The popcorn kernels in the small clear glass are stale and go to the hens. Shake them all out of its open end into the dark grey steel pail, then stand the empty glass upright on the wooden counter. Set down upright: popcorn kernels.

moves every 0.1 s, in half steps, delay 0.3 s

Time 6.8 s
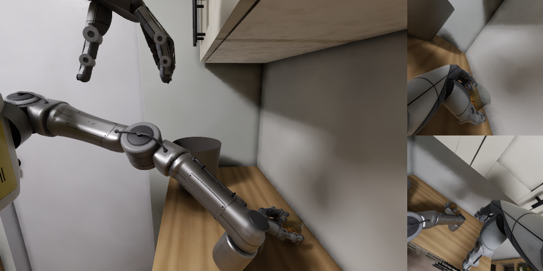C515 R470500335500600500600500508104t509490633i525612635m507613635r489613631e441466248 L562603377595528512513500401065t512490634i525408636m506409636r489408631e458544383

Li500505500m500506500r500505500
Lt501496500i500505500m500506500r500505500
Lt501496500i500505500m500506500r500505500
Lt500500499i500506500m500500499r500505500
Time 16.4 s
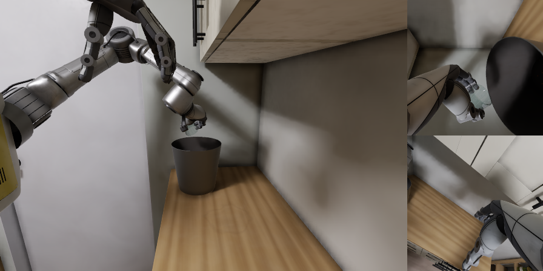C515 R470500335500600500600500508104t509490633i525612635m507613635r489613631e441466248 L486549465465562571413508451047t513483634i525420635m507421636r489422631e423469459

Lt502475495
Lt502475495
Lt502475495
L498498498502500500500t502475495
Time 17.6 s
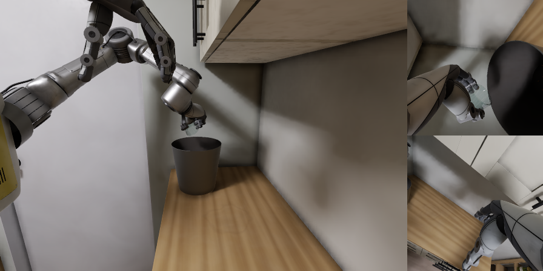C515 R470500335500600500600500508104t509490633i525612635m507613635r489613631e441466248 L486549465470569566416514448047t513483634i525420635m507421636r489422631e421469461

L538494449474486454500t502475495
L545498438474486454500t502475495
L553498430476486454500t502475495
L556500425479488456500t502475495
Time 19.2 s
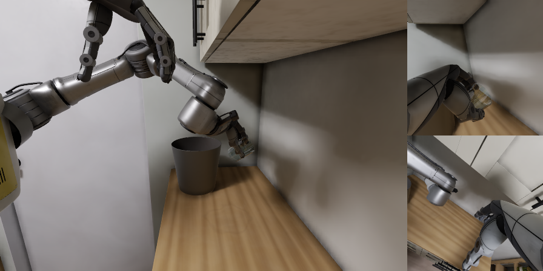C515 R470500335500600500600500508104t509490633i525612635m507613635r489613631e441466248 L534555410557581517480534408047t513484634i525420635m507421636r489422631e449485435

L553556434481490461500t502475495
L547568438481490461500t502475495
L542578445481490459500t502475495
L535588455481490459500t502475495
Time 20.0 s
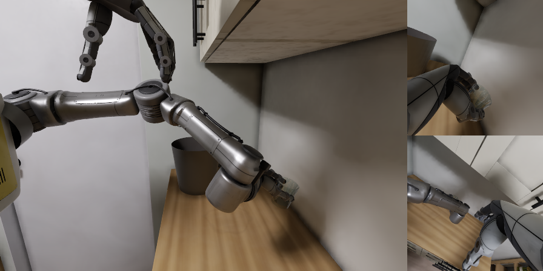C515 R470500335500600500600500508104t509490633i525612635m507613635r489613631e441466248 L558579382589545511508510401047t513483634i525420635m507421636r489422631e462519402

L498556500t503475495
L496540502t503475495
L496524504t503475495
L496512504t503475495
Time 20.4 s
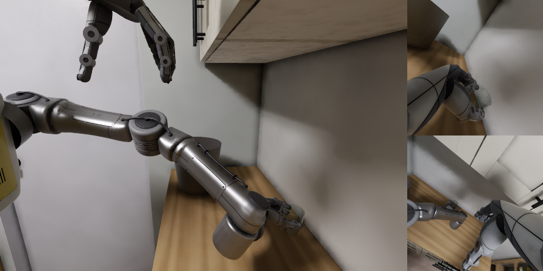C515 R470500335500600500600500508104t509490633i525612635m507613635r489613631e441466248 L562597378594532512513500401047t513483634i525420635m507421636r489422631e460538390

Lt503475495
Lt502475495
Lt503475495
Lt502480496i499510498m500507498r500502500
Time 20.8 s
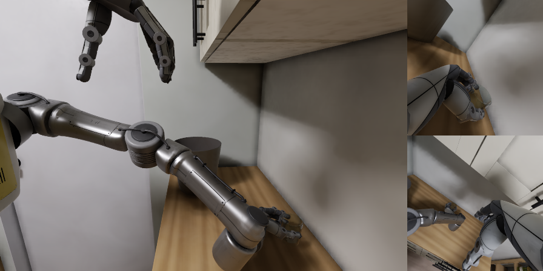C515 R469500335500600500600500508104t509490633i525612635m507613635r489613631e441466248 L561603378594531512513500401047t513483634i525420635m507421636r489422631e459544386

Lt501492499i500504499m500503499r500501500
Lt500501500i500499500m500499500r500499500
hold
Li500499500m500499500r500499500
L498498502t500501500i500499500m500499500r500499500
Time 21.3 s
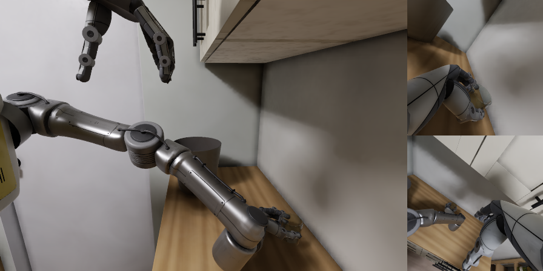C515 R469500335500600500600500508104t509490633i525612635m507613635r489613631e441466248 L561603378594531512513500401048t513484634i525420635m507421636r489422632e459544386

Lt500502500i500497500m500497500r500497500
Lt499505500i500494500m500493500r500492500
Lt499507500i500491500m500489500r500487500
Li500491500m500490500r500488500
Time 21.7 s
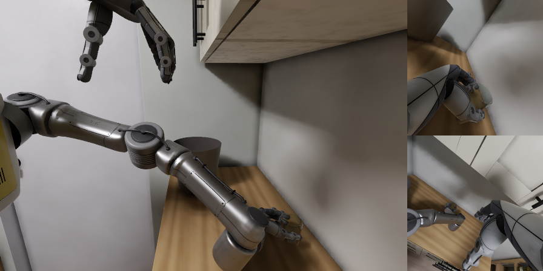C515 R470500335500600500600500508104t509490633i525612635m507613635r489613631e441466248 L562604378594531512513500401051t513486634i525418635m507419636r489421632e459545386

Lt500502500
Li499497500
L494496502r500499500
L482492501t499504500i500496500m499496500r500496500
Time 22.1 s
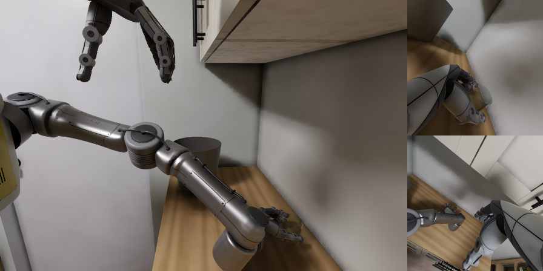C515 R469500335500600500600500508104t509490633i525612635m507613635r489613631e441466248 L562604378594531512513500401067t512492634i525409635m507409636r489409632e459545386

L466488499t499507500i500493500m499492500r500492500
L448478496t498510500i500490500m500490500r500490500
L431470493t498511500i500489500m500489500r500489500
L425458494t498511499m500489499r500489500
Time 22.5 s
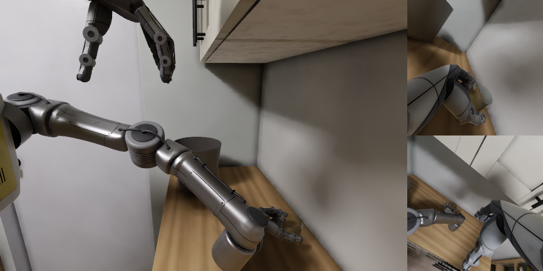C515 R470500335500600500600500508104t509490633i525612635m507613635r489613631e441466248 L561603377594531512513500401071t512493634i525406635m507406636r489405632e459543387

L423450494t499508499i500493500m500491500r500491500
L429444493i500495500m500495500e505428508
L435444495m500498500e499422492
L448448496e497432486
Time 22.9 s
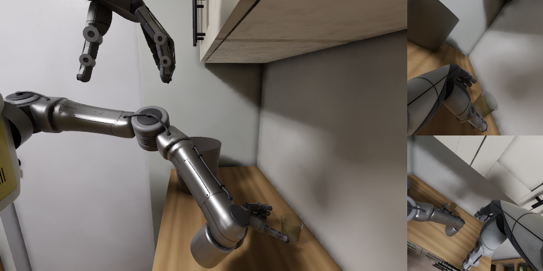C515 R469500335500600500600500508104t509490633i525612635m507613635r489613631e441466248 L548598376594531512512500401098t509506634i525392635m506393636r489392632e462533396

L458458497e496454500
L474472498e498478502
L488488501e500496498
hold
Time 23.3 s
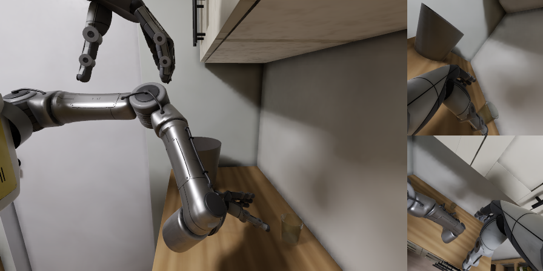C515 R469500335500600500600500508104t509490633i525612635m507613635r489613631e441466248 L535587374594531511512500401104t509510633i525389635m506387635r489386632e462517397

hold
hold
hold
hold
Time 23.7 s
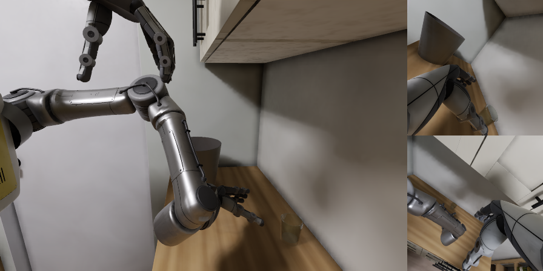C515 R470500335500600500600500508104t509490633i525612635m507613635r489613631e441466248 L532584374594531512513500401104t509510633i525389635m506387635r489386632e462514397

L496498504
hold
hold
L498498502
hold
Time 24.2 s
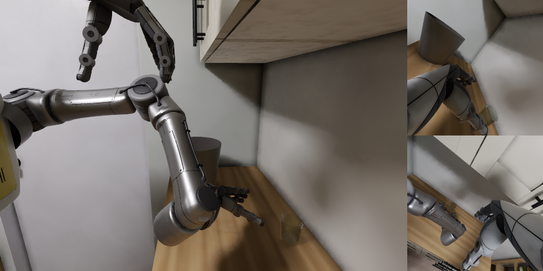C515 R469500335500600500600500508104t509490633i525612635m507613635r489613631e441466248 L532584374594531512513500401104t509510633i525389635m506387635r489386632e462513397

hold
hold
hold
hold
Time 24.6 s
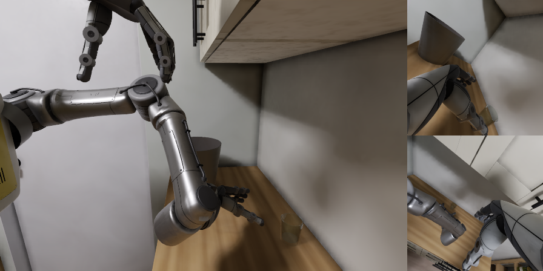C515 R470500335500600500600500508104t509490633i525612635m507613635r489613631e441466248 L532584374594531512513500401104t509510633i525389635m506387635r489386632e462513397

hold
hold
hold
hold
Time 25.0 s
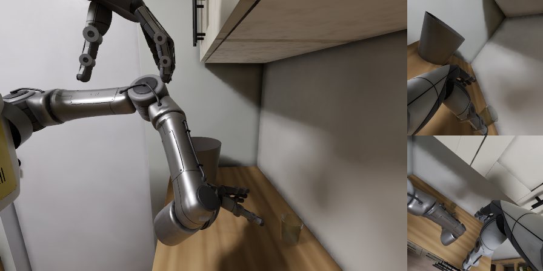C515 R469500335500600500600500508104t509490633i525612635m507613635r489613631e441466248 L532584374594531512513500401104t509510633i525389635m506387635r489386632e462513397

done
